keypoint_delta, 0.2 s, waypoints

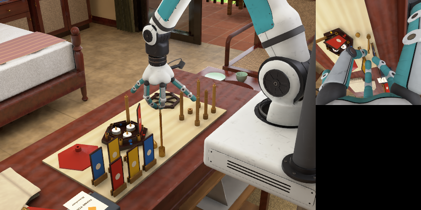R -20 639 1167, 0 100 0, -34 0 -94, 20, tips 0 -18 147, 113 -37 129, 10 14 146, -11 14 147, -113 -36 129. Base. Camera 875, -2 49 87, 100 4 0

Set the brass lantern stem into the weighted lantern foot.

R500506499502499505498499497t500500500i500500500m500500501r500500500l500500500
